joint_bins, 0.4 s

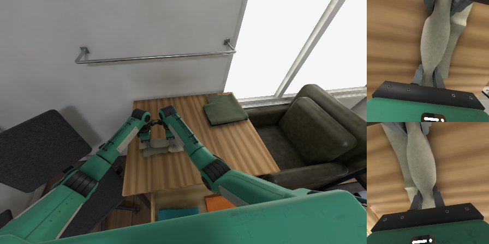R joints 35 -11 -23 61 9 -105 -64, 613 -8 823, -17 0 -99, 99 0 -17, 27. L joints 40 13 -45 71 41 -100 -54, 614 123 823, -15 -1 -99, -99 0 15, 24. Torso joints 757. Base. Head -9 49. Camera 133 -11 1545, 65 -10 -75, -15 -99 0

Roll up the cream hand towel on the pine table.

113 134 119 161 119 137 132 56 118 137 126 156 115 140 139 49 128 128 128 128 128 128
